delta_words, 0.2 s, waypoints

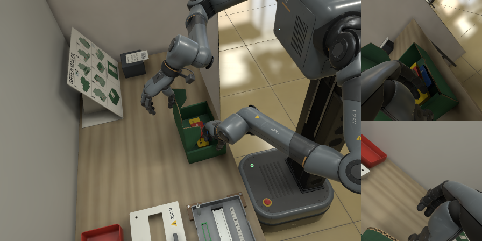R -152 713 672, 1 100 0, -97 1 -24, 44, tips 17 16 124, 26 77 125, 6 77 124, -15 77 121. L 26 891 638, -16 99 -4, 28 0 -96, 30, tips 16 -24 124, 26 -70 124, 6 -70 124, -15 -70 121. Base. Camera 1776, -9 76 64, 99 12 0

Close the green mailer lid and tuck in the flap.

R right 0 open 1t500499500i500500500m500501501r500500500 L down 24 open 1t500500500i500500500m500500500r500500500 B500500500
